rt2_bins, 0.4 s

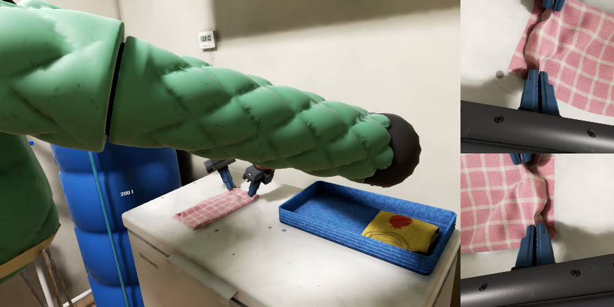R 798 40 28, 0 44 -90, 100 0 0, 2. L 798 147 29, 0 -44 -90, -100 0 -1, 2. Base. Camera 54 -635 504, 66 68 -31, 69 -72 -10

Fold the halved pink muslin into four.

0 125 125 124 128 128 128 244 126 125 125 128 128 128 244 128 128 128
